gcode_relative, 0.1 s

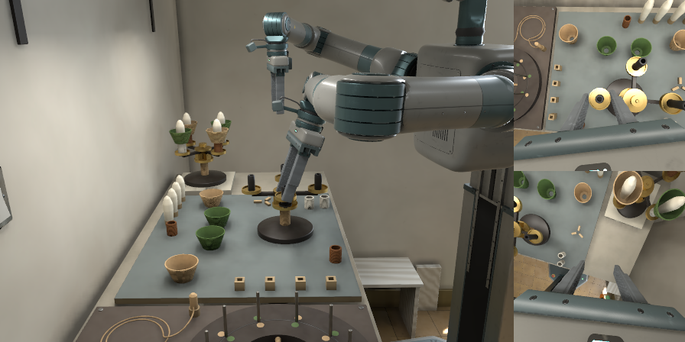R 461 -371 294, 0 0 -100, -2 -100 0, 70. L 536 52 167, 34 0 -94, 1 -100 0, 51. Base. Camera 760 1056 564, -15 -94 -31, -99 16 -3

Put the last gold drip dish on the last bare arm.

T2 G91 G1 X0.4 Y-0.2 Z-1.8 A0.0 B0.0 C0.0 S40.9
